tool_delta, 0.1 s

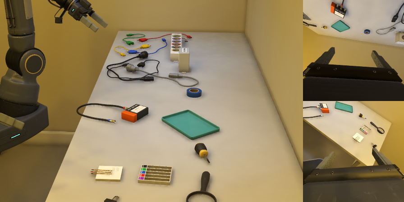R -386 613 1231, 77 57 28, 53 -32 -79, 110. L -201 510 1875, 78 58 -25, 21 13 97, 110. Camera 809, 0 40 91, 100 0 0

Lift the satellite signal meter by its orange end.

R500499500500500500493 L500500501
